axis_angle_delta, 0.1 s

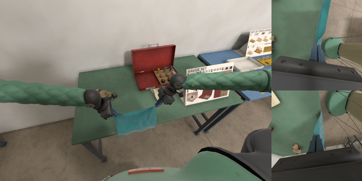R 500 -259 180, -1 43 -90, -100 0 0, 2. L 500 12 181, 0 -43 -91, -100 0 0, 2. Base. Head -14 49. Camera 138 -22 794, 63 -16 -76, -25 -97 0

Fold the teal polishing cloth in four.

right position: 3.2 0.0 -0.9; rotation: -0.16 -0.97 -0.15 0.2; gripper: 0.1
left position: 3.3 0.1 -0.8; rotation: -0.19 -0.98 0.10 0.2; gripper: 0.0
base: 0.0 0.0 0.0
